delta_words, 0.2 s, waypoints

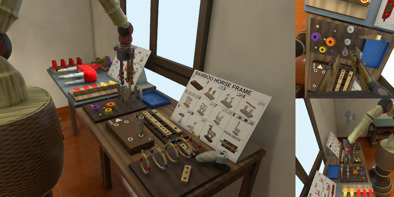R -115 420 1165, -1 100 0, 66 1 75, 42. Base. Camera 1320, 1 42 91, 100 -2 0

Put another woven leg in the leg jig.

R down 9 B500500500
